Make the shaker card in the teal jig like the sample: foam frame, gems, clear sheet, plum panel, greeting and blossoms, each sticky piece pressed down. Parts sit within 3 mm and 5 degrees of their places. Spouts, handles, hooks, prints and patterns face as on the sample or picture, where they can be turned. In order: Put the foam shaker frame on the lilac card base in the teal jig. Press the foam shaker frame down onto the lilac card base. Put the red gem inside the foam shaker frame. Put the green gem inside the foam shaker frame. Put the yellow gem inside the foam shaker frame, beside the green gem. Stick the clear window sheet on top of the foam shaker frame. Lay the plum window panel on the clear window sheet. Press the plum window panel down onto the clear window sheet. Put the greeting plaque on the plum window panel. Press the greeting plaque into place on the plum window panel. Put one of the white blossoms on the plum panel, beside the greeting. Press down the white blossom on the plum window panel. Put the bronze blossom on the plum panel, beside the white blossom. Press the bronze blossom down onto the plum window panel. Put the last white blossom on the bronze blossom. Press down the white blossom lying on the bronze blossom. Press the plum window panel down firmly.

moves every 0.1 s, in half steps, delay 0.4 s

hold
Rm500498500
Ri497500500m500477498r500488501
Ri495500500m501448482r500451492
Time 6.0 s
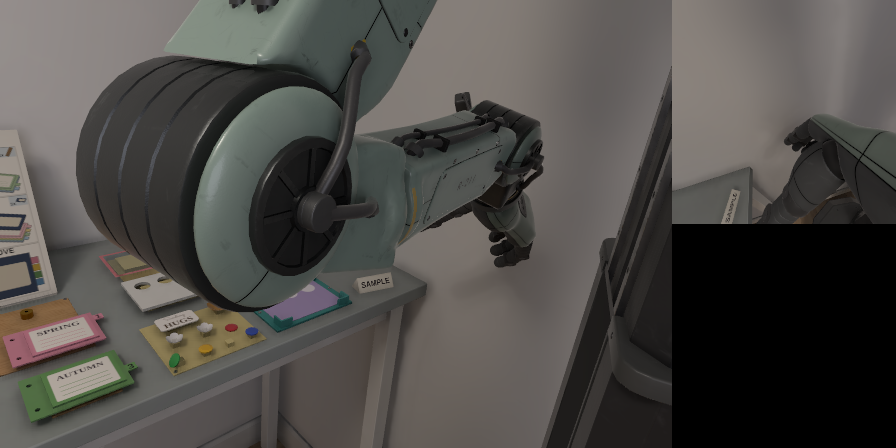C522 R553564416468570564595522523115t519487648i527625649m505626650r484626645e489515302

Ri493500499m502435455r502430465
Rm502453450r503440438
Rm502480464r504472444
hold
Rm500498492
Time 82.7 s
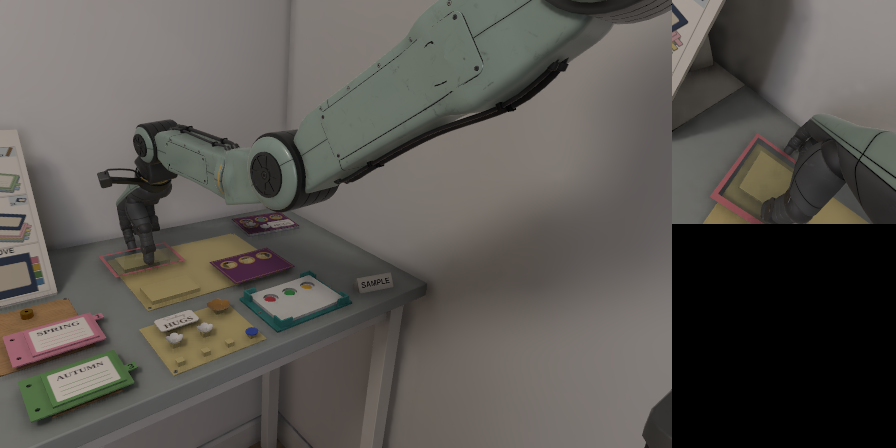C522 R408609471508599491436512576053t520507649i520607650m507552590r487549580e491542399

R501488498
R501490498i500498500
R500494500
R500496500
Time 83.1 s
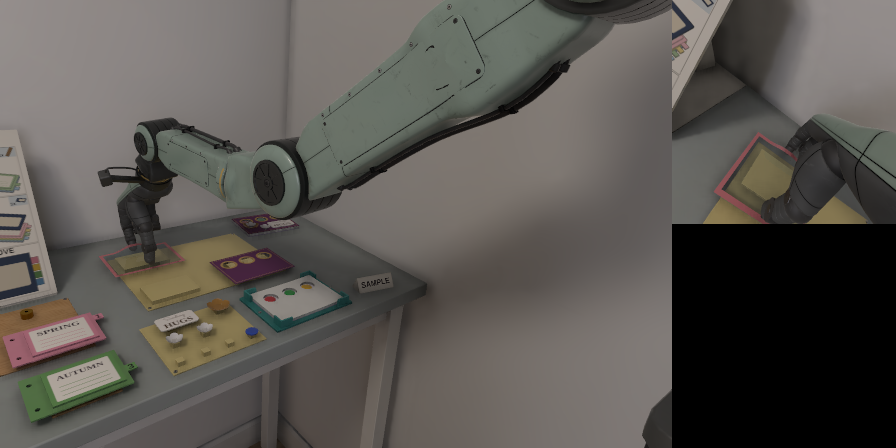C522 R408607470508599490436512576052t520507649i520605650m507552590r487549580e491543399

hold
Ri500502499
hold
Rt500502500i500500499
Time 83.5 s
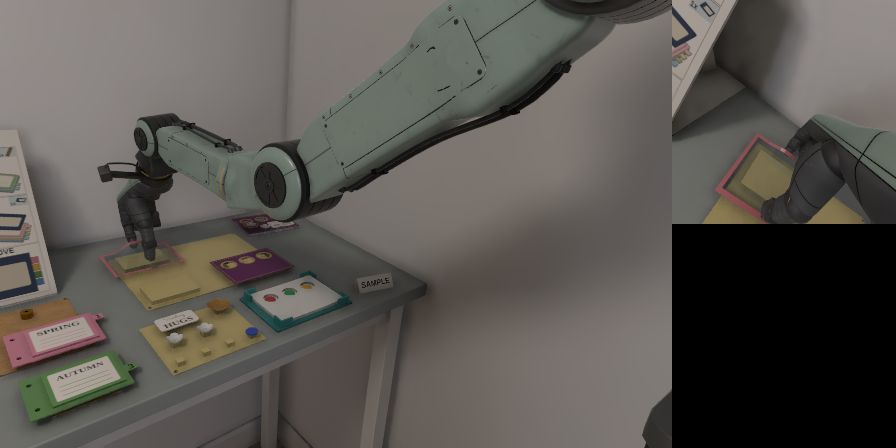C522 R409606470508599490436513576051t520507649i520603651m507552590r487549580e491543398

R497500503t500505500i500496500
R496498505t500508500i500492500
R496498505t500511500i500490501
R497498503t500511500i500489500
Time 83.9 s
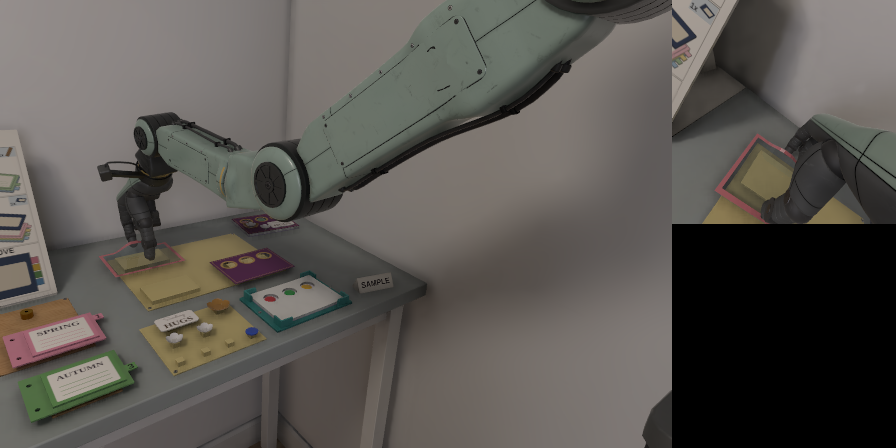C522 R409605470508599490436513576052t520507649i520604650m507552590r487549580e491543398

R497498503t500510500i500489500
R497498503t499509500i500488500
R497498503t499509500i500490500
R497498503t500504500i500495500
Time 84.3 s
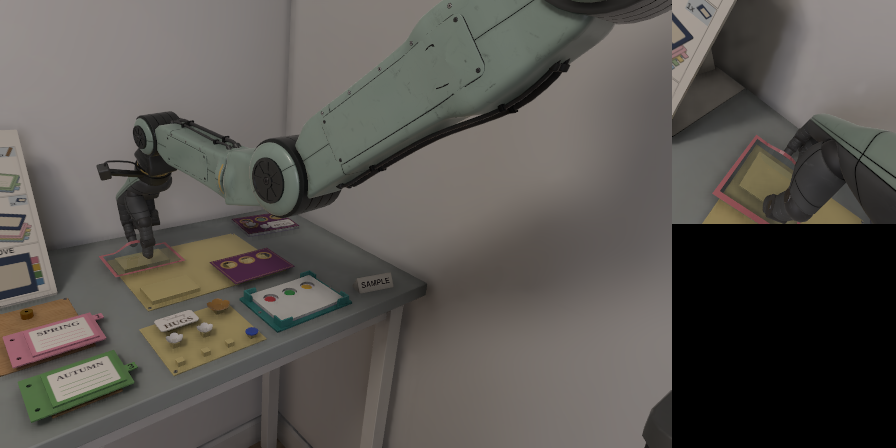C522 R408605471508599490436513575035t520519649i520594650m507552590r487549580e491541399

R499498502t500503500i500497500
R499498502i500497500
R497498503t500507498i501491498m500500498r500500498
R497498503t501514496i502484496m500500496r500500496
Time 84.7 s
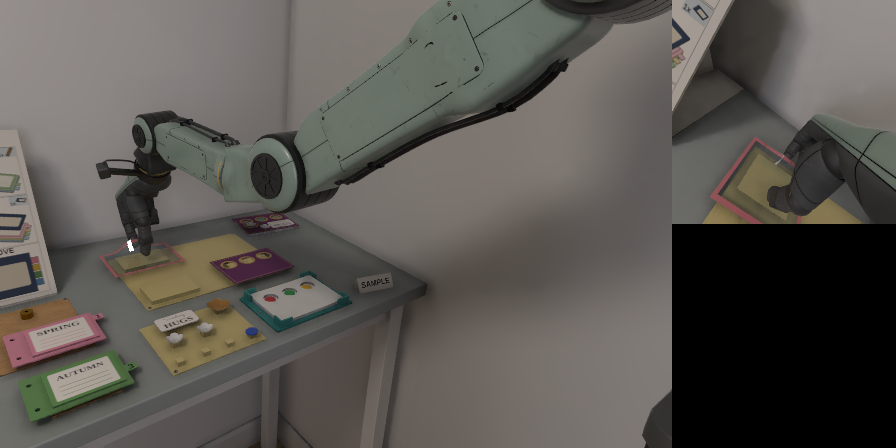C522 R407605471508599490436513576020t519528649i520583650m508552589r487549580e490540400

R499498502t500501500i500501500m500500501r500499500
R499498502i499507502
R499498502i498512502
R497498503i499507501
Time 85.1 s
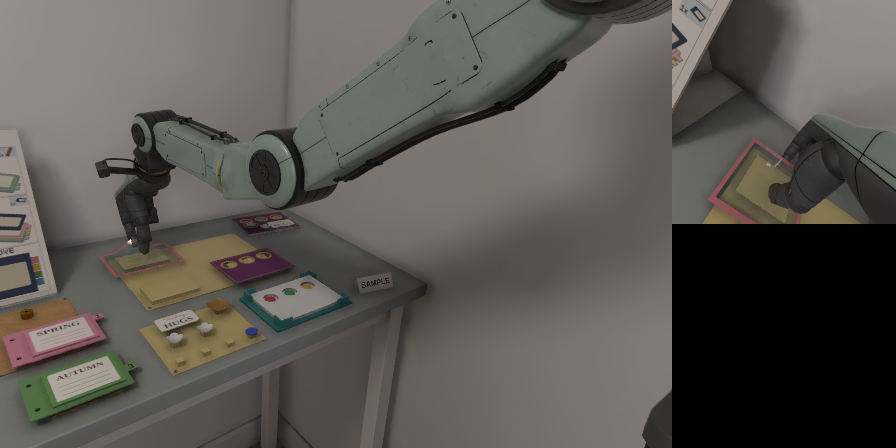C522 R407605472508599490436513576013t519533648i521577649m508552588r487549579e489539401

R497498503
hold
R500498500i499500500
hold
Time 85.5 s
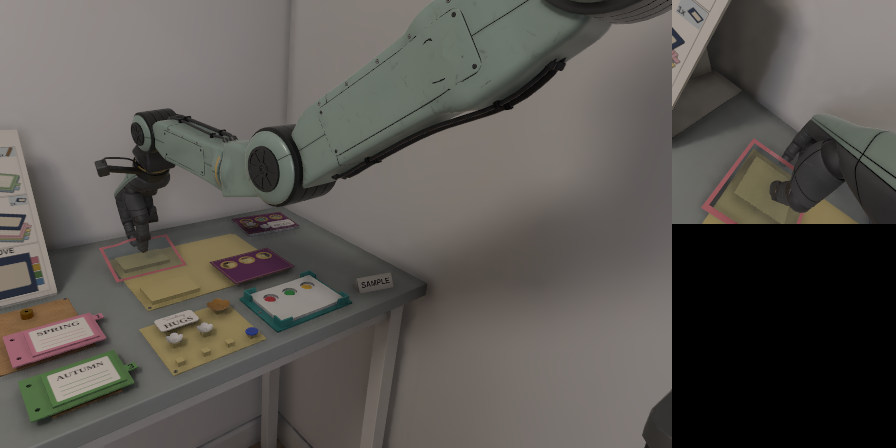C522 R407604472508599490436513576016t519532648i520582650m508552590r487548579e489538401

Ri499499500
Ri500498500
Rt500501500
R500502500t500504500
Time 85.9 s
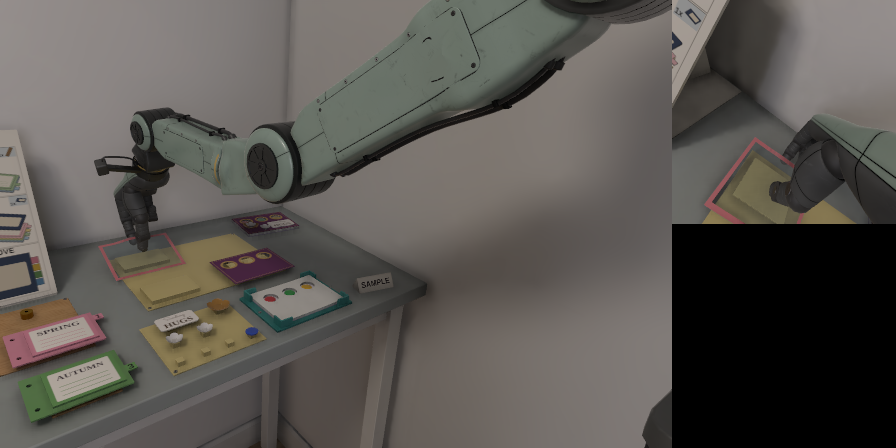C522 R406604472508599490436513576017t519532648i520584650m508552590r487548579e489538401

hold
R500502500t500504500
R500504500t500504500
hold
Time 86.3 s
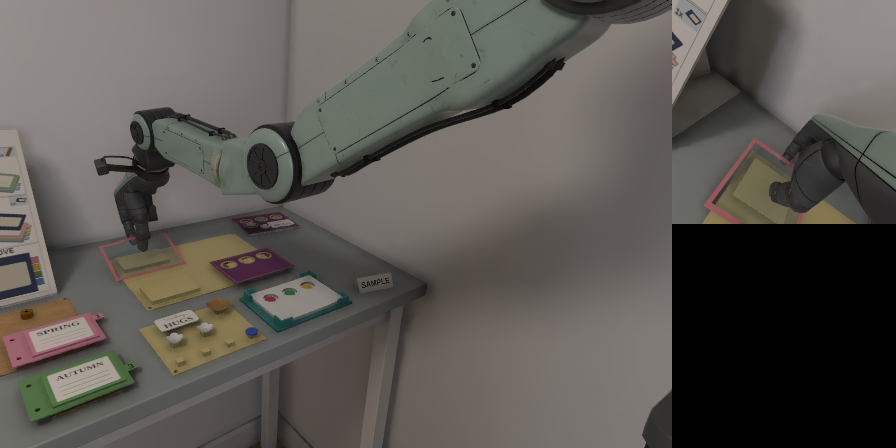C522 R406604472508599490436513576016t519533649i520583651m508552590r487548579e489538401

Rt500503500
Rt500503500
Rt500503500
Rt500503500
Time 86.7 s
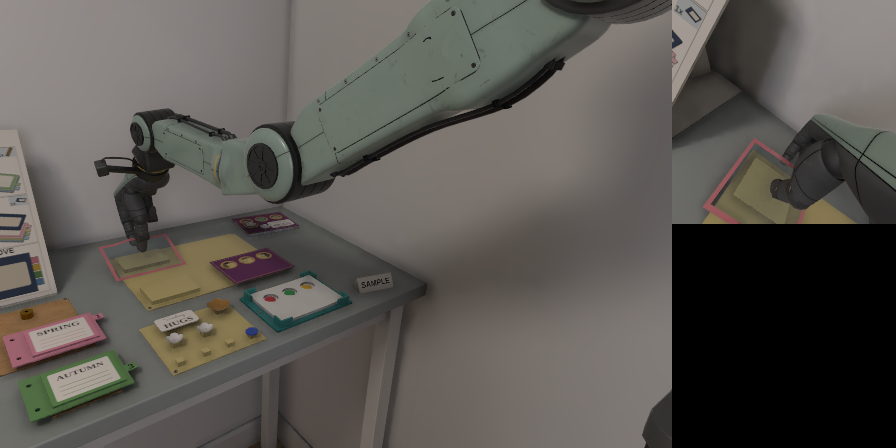C522 R406605472508599490436513576011t519537649i520583651m508552590r487548579e489538401

Rt500503500
Rt500503500
Rt500503500
Rt500503500
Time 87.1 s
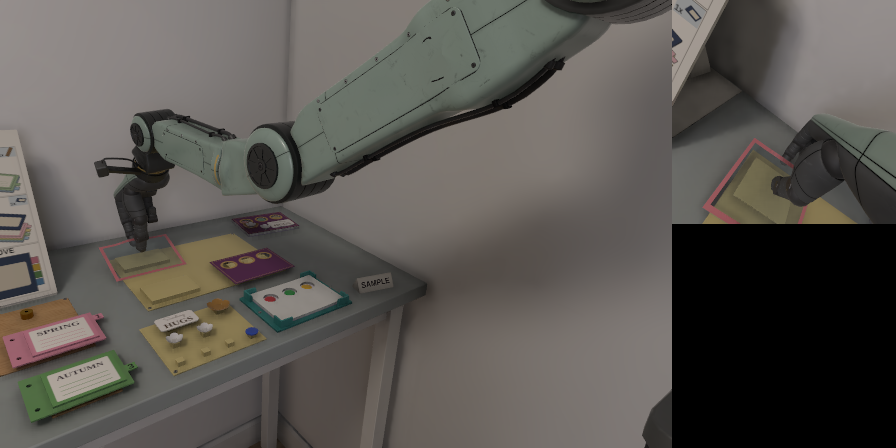C522 R406605472508599490436513576008t520541649i520582651m508552590r487548579e489538401

Rt500503500
Rt500503500
Rt500503500
Rt499503500
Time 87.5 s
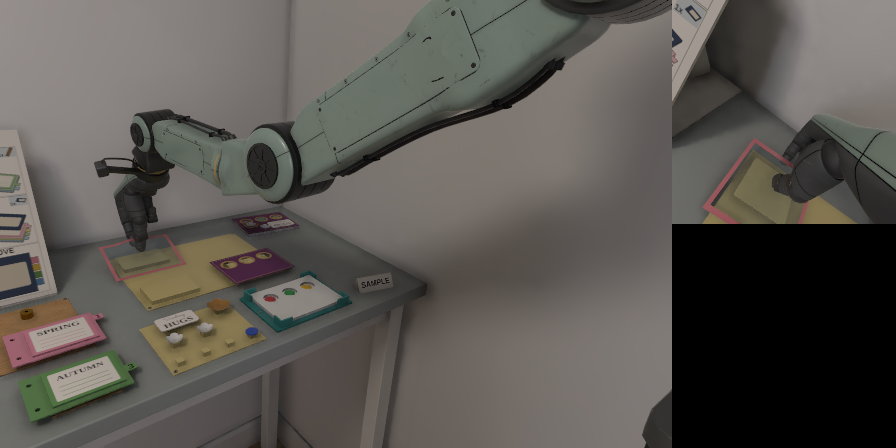C522 R406605472508599490436513576004t520544649i520582651m508552590r487548579e489538401

Rt499503500
Rt500501499i501494499m500500499r500501500
Rt501504498i501490498m500500497r500501497
Rr500500497
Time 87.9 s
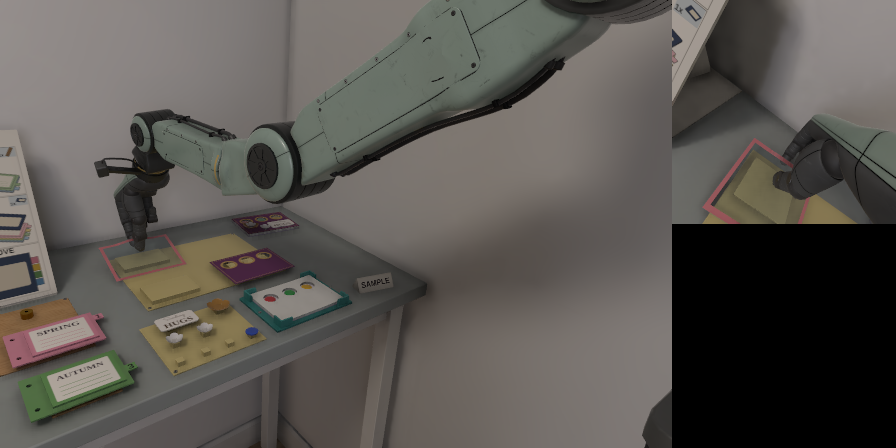C522 R406605472508599490436513576001t520548649i520582651m508552590r487548579e489538401

Rt500498499m500500499r500500499
Rt500490501i500500501m500500502r500500502
Rt500486502r500500503
hold
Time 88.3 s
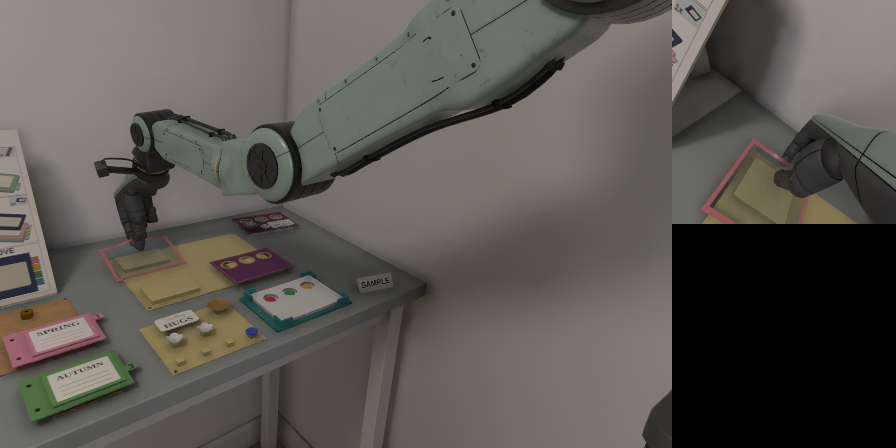C522 R406605472508599490436513576000t520551647i521576649m508552588r487549578e489538401

hold
Rt500504500i500501500
Rt500506500
hold
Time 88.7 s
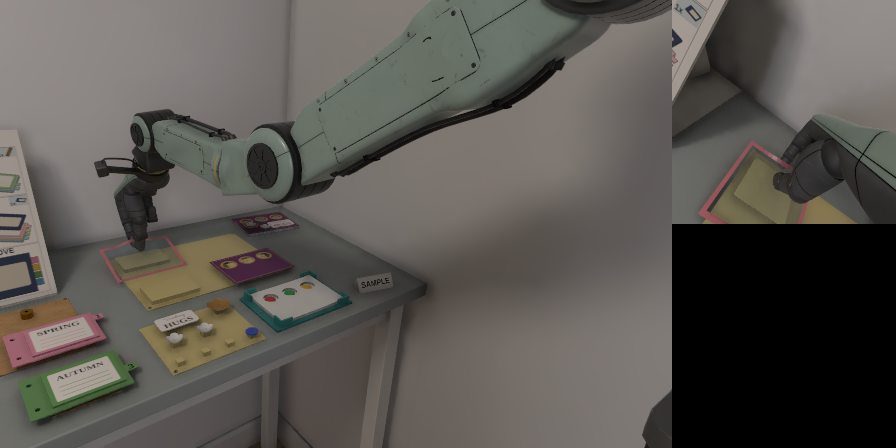C522 R406605472508599490436513576003t520541648i521575650m508552589r487548579e489538401

Rt500505500m500500501
Rt500505500
hold
Rt500505500
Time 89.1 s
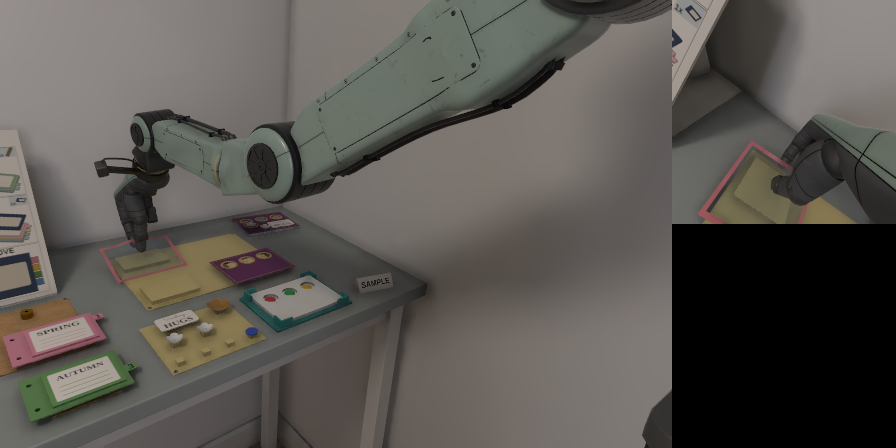C522 R406605472508599490436513576002t520543649i521575650m508552589r487548580e489538401

Rt500502499i500497499m500500499
Rt500505497i501493498m500500497r500500497
Rt500507496i501490497m500499496r500500496
Rm500500496
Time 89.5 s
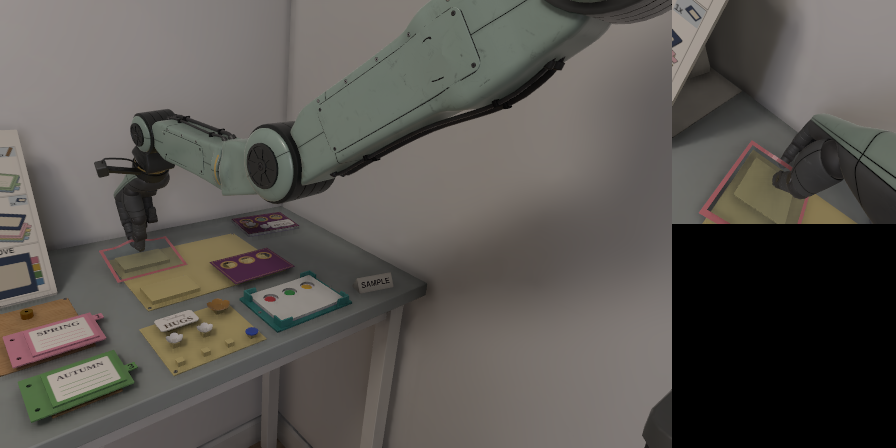C522 R406605472508599490436513576000t520547649i521576650m508552590r487548580e489538401

Rm500500496r500500496
Ri500497499m500500496
Rm500500496r500500497
Rt501504499m500500496r500501497
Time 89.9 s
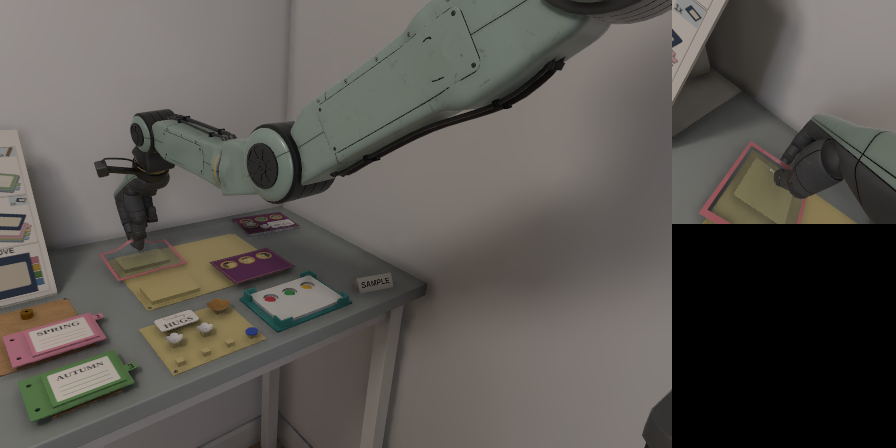C522 R406605472508599490436513576000t520552647i522570648m508552587r487548577e489538401

R501494498m500500496r500501497
R508478494m500500496r500501497
R513460487r500501497
R521446481m500501498
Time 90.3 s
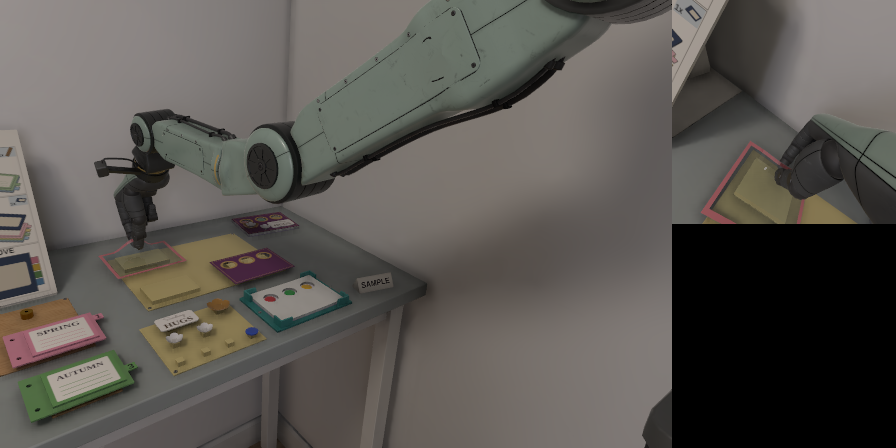C522 R406605472508599490436513576000t520552646i522569648m508552582r487548573e489538401

R530438476r500501498
R541440472m500502499r500502499
R554446469m500501499
R565456465
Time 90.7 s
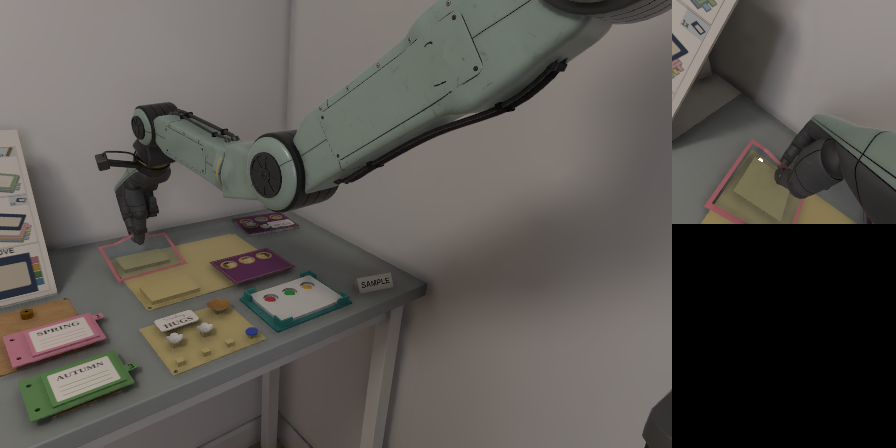C522 R408598471508599491436512576000t520553647i522569648m508552577r487550569e492543398

R579470464
R588482461
R596492462
R601498461
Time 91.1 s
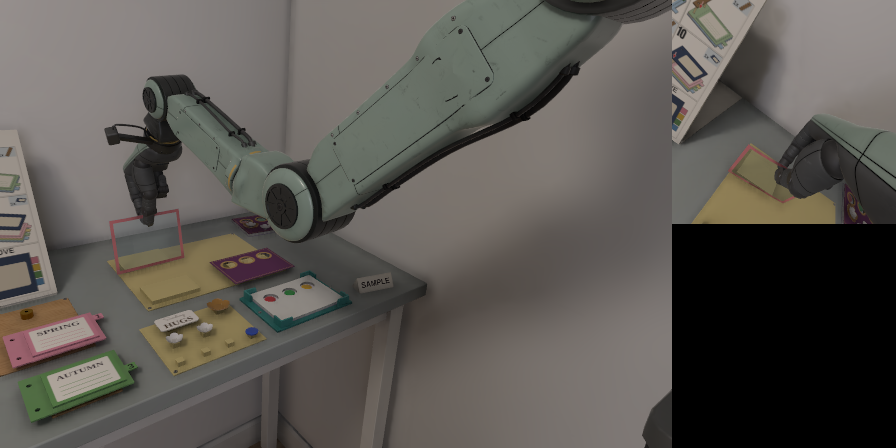C522 R418586464507599491436511576000t520553646i522569648m508554576r487552568e499552393

R604500461
R601500461
R601502461
R601502461
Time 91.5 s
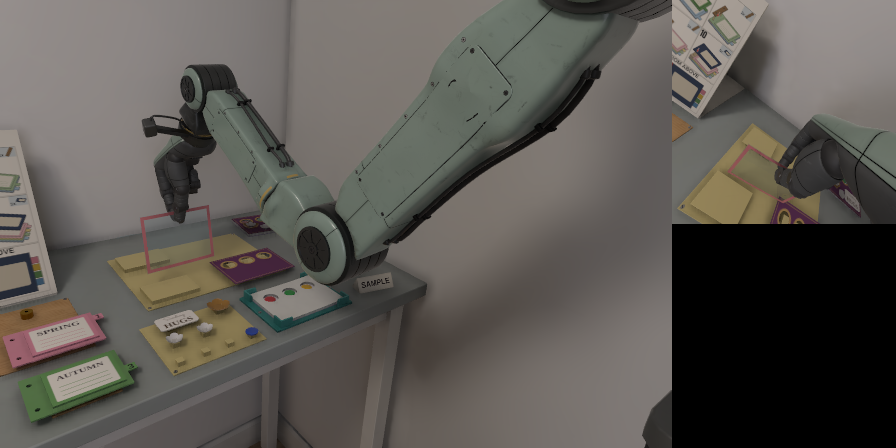C522 R438582456507599491436511576000t520553646i522569648m508554576r487552568e512564386

R603500460
R603500460
R601500461
R596500465
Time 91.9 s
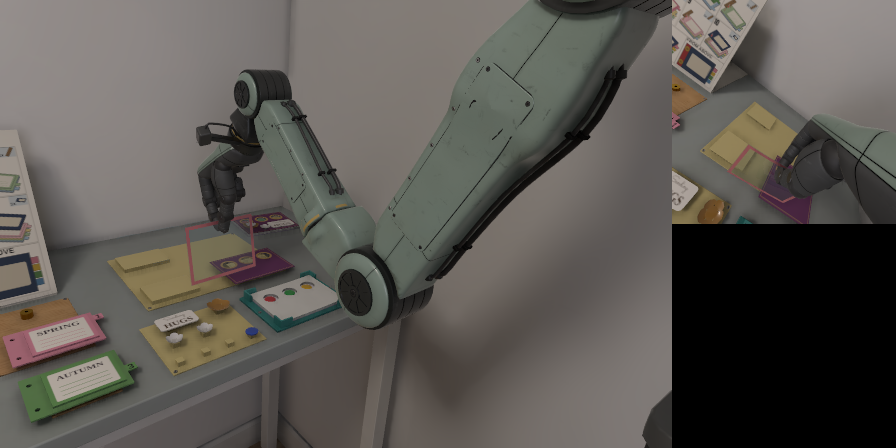C522 R461582447507599491436511576000t520553646i522569648m508554576r487552568e526572377

R585502469
R568502473
R549502481498500499500
R529500490
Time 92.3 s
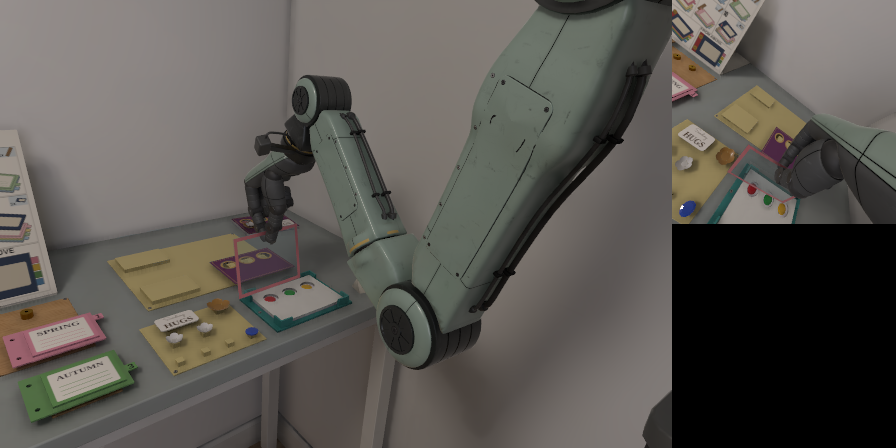C522 R483582439507599491436511576000t520553646i522569648m508554576r487552568e538577367

R513500497
hold
hold
hold
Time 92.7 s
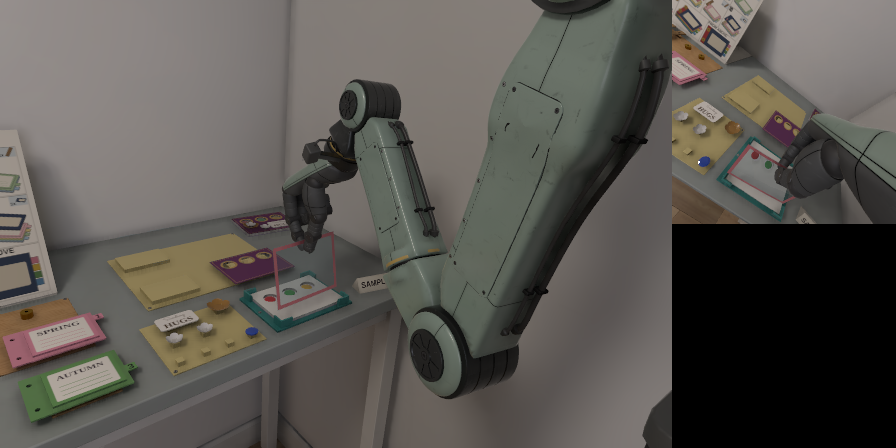C522 R496582434507599491436511576000t520553646i522569648m508554576r487552568e543578361

R499506502501504498500
R499514504501510498500t501503499
R497514503501510498500
R497510503501508498500
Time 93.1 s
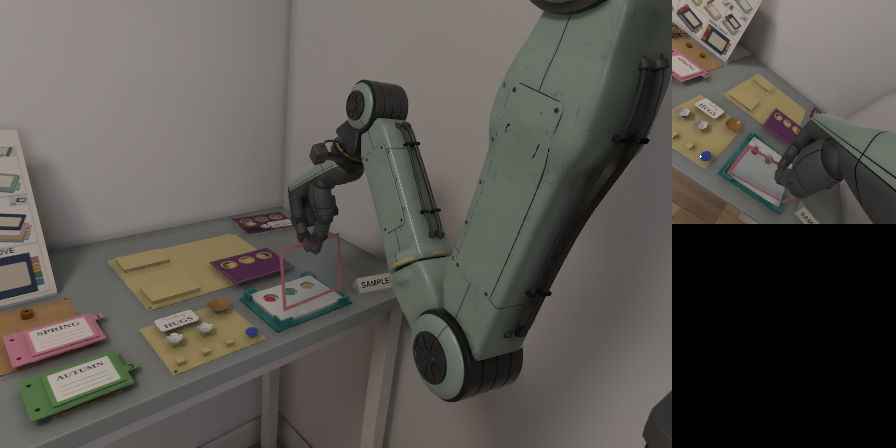C522 R497582434508599491436512576000t520553646i522569648m508554576r487552568e543578361

R499508502
R500508500
R500508500
R500510500
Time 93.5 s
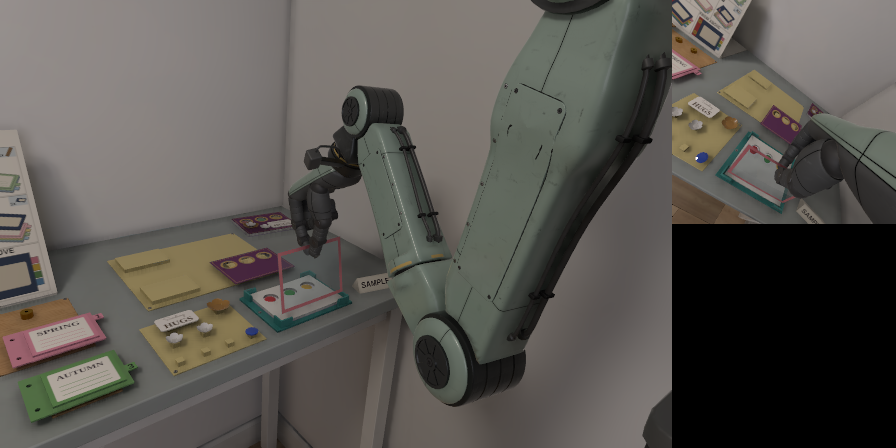C522 R497584434508599491440512579000t520553647i522569648m508554576r487552568e544579359

R499510502
R496510505
R490510512
R484510520498500499500
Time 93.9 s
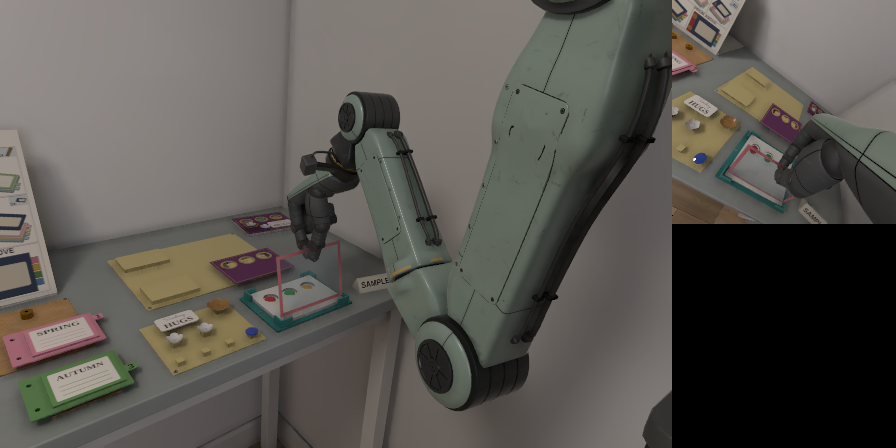C522 R497586434508599491441512580000t520553647i522569648m508554576r487552568e544579358

R480514525495500496500
R478520526494500495500
R477526525494500495500
R478530524494500495500
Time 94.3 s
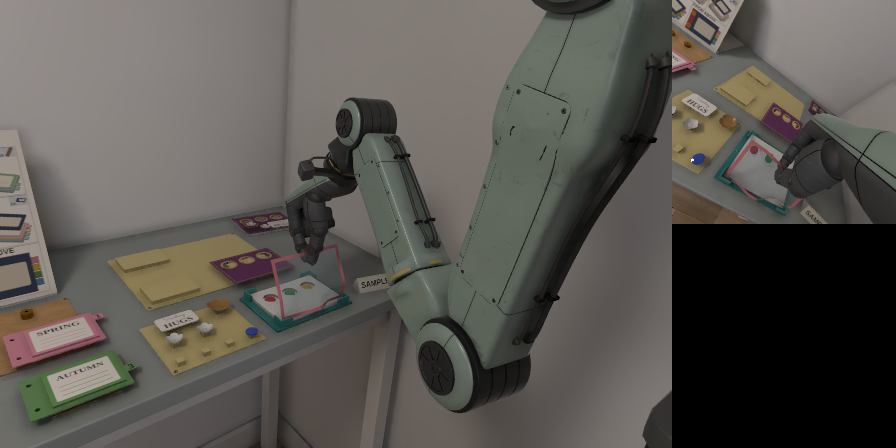C522 R495588436509599491441513580000t521553647i522569648m508554576r487552568e543579360

R482534522492500494500
R486536517492500491500t500503499
R489536514494500492500
R491534511492500494500
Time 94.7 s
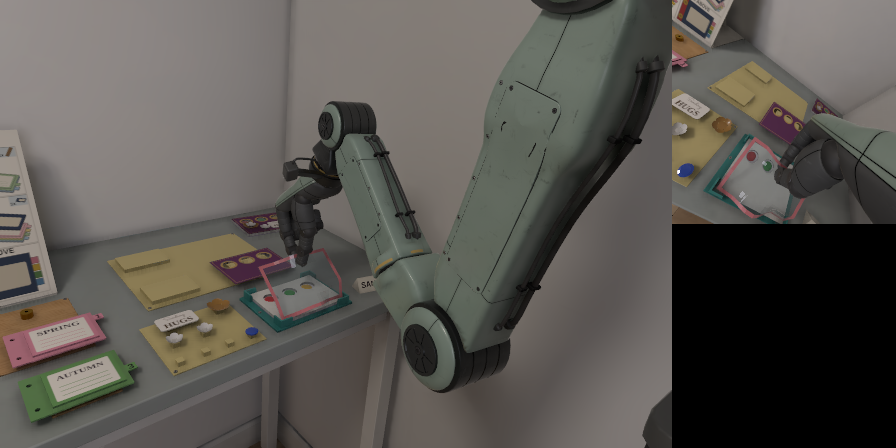C522 R491593442513598486442519579000t521553647i522570648m508554576r487552568e539577366

R495526506494500495500
R497520503495500496500
R499514502497500497500
R500506500
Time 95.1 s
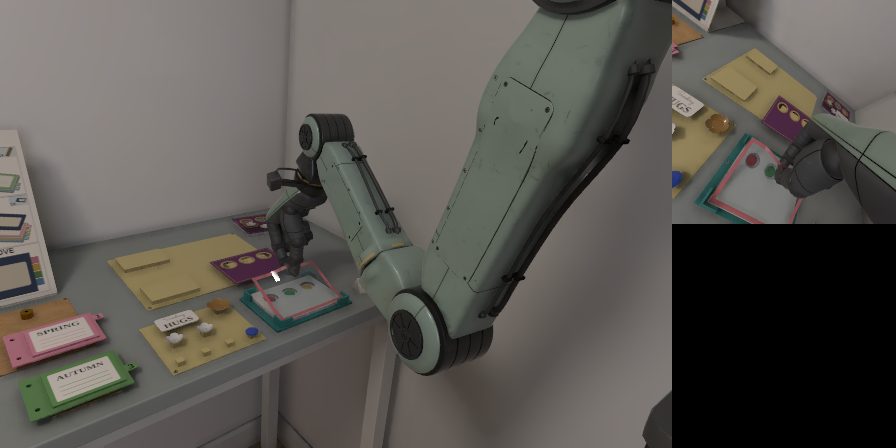C522 R488601445519596479443528578000t521553646i522570648m508554576r487552568e536576370

hold
hold
R501502498505500504500t500501500i500498500
R501502498511498509500t500499500i500499500
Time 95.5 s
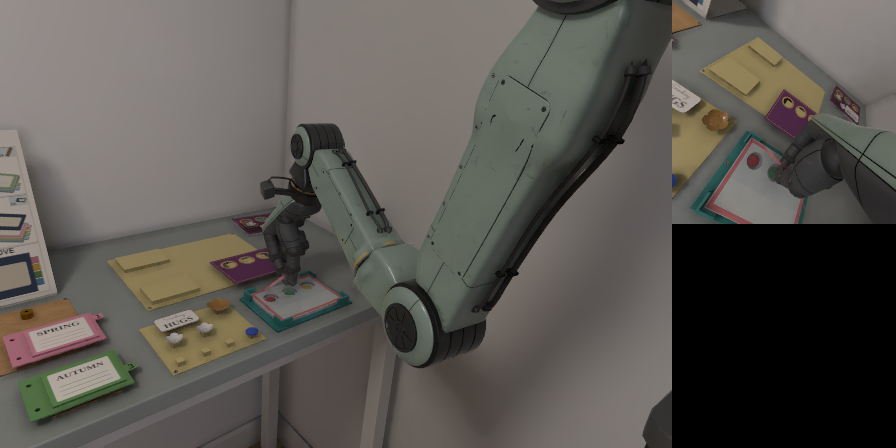C522 R487605446521595476444532577000t521553646i522570648m508554576r487552568e535575371

R501502498513496513500i500501500
R503502497514496514500t500499500
R501502496517496514500t500499500i500502500
R500502497519496515500t500498500
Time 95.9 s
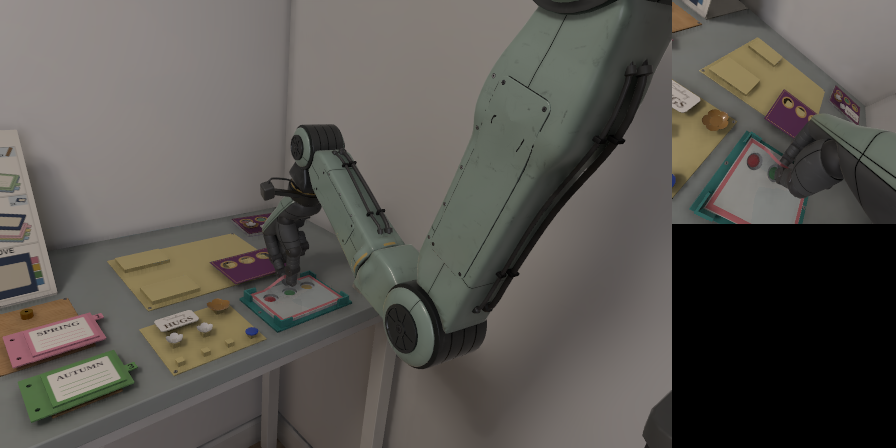C522 R487605446519596478443529577000t521553647i522570648m508554576r487552568e537576369

R501502498519496518500t500494500i499505500m500500501r500500501
R503500497519496518500t500485502i498513501m500500502r500498505
R501502496519496518500t499480502i497520501m500499508r500499506
R501502498519496518500t499479501i498523500m500499505r500499506
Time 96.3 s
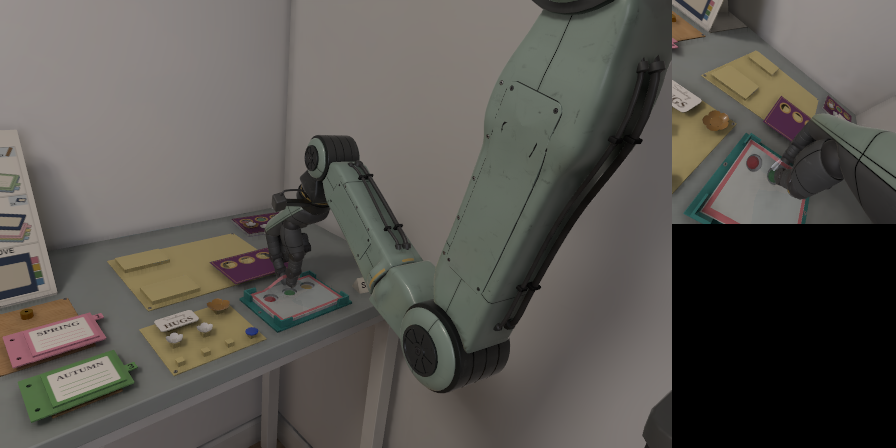C522 R487606446510599490439514578000t520552647i522572649m508554576r487552568e543578360

R500504500t499476501i498528499m500499509r500499506
R497508503505500504500t500475501i500520500m500500507r500498505
R499512502i501504500r500498504
R501512498t500487500i501495501m500500503
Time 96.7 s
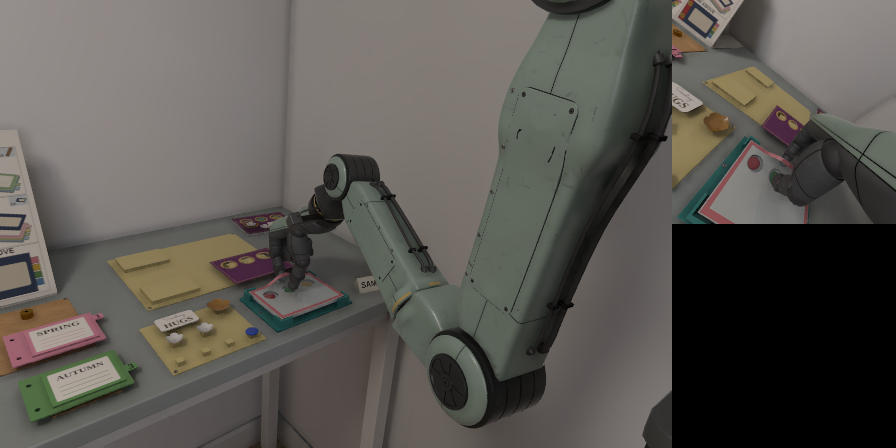C522 R487606445495600506436492576015t520536648i520586649m508553582r487551573e549580349

Ri500493501
R501512496i500495501r500500501
Rt500492501i500496501
Rt500492501i500497500
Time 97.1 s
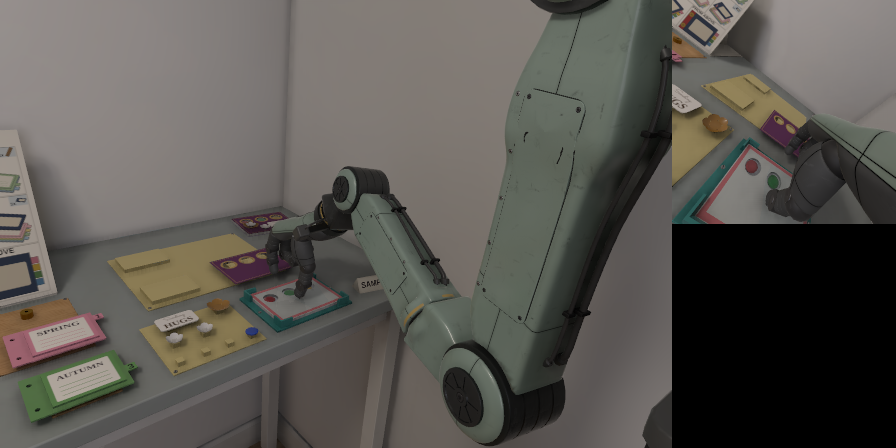C522 R486606446493599508436489576041t520519648i520604649m508553589r487548579e549580348

hold
hold
R501498498
R499486502
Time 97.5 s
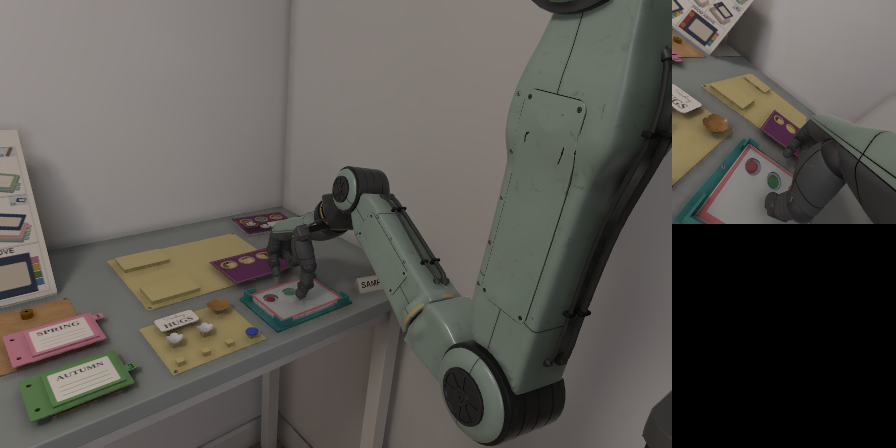C522 R486606446493599508436489576039t519517648i520597650m508552589r487548580e549580348

R486476514t500499501
R477476525t500505500
R477486525t500507500
R485494519
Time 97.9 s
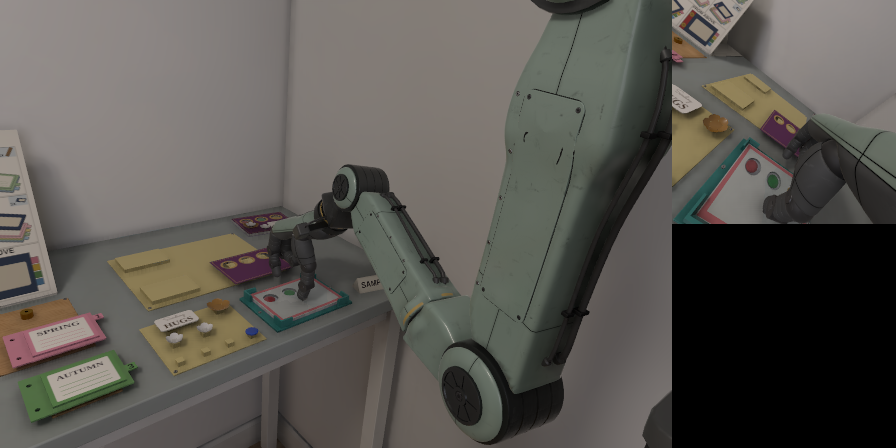C522 R486605446493599508436490576045t519510649i520596650m508552589r487548580e549580349

R492498509
hold
hold
hold
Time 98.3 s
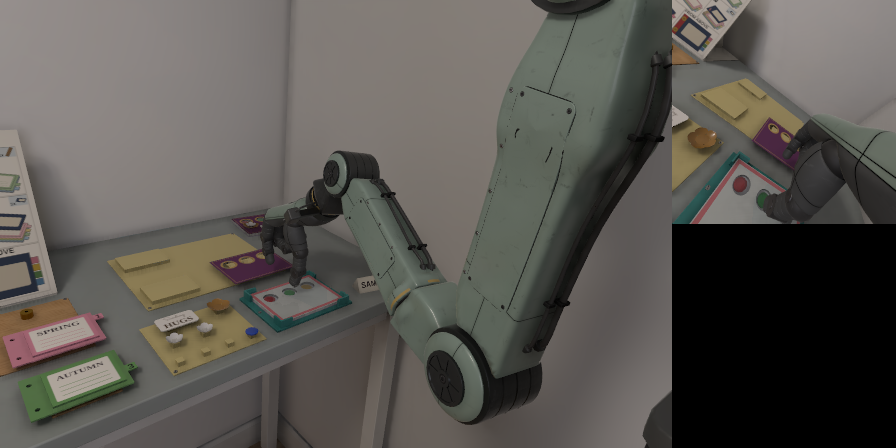C522 R482602451493599508436490576039t519515649i520596650m508552589r487548580e545579356

Rt500497501i501505501m499500505
Rt500488502i504512502m499502524
Rt500478500i506522501m498526549
Rt500477498i509523498m500564552
Rt500483497i508516497m501562534
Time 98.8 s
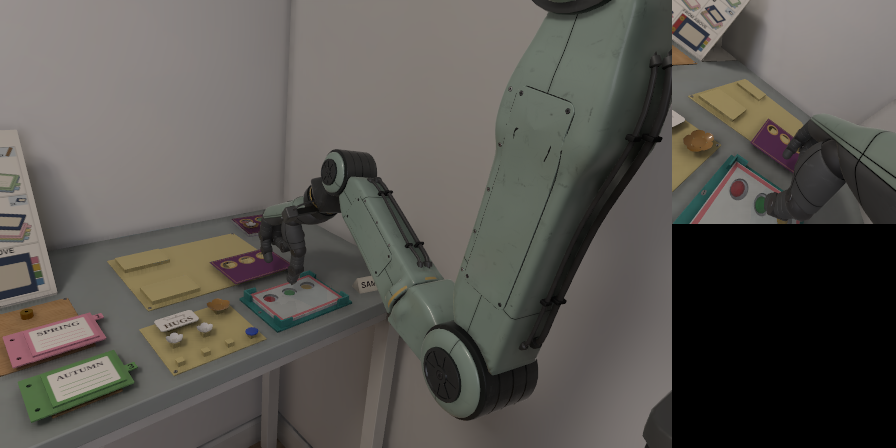C522 R482602451493599508436489576039t519516649i520596650m508552590r487548580e545579356

Rm502545511
Rm501521500
hold
hold
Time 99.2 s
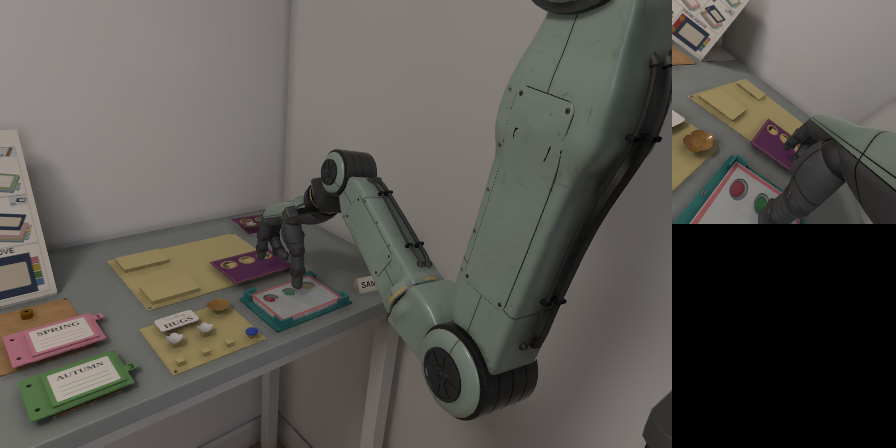C522 R482602451493599508436489576094t519493649i527620651m506593647r487548580e545579356

hold
hold
R489500514497500497500t500503501i500500499m500496500
R474502528495500496500
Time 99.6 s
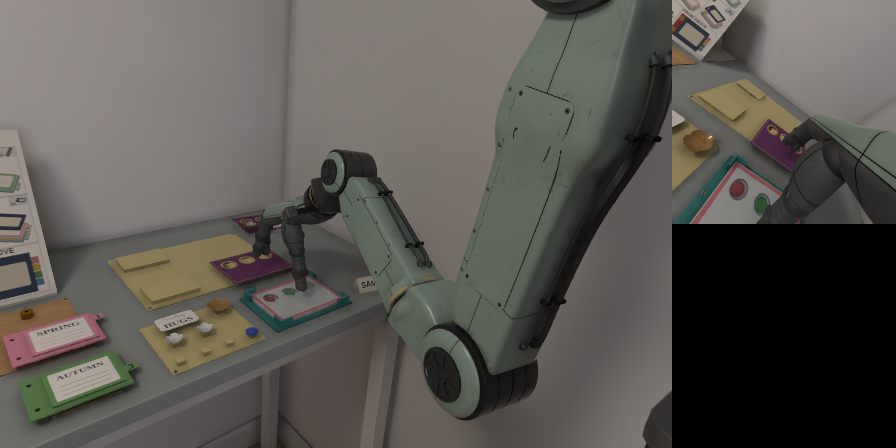C522 R482602451493599508436489576115t519488648i531622650m508626650r487548580e545579356

R458504545494500495500
R446504559492500494500t500501500
R447502562494500492500
R454502553494500495500
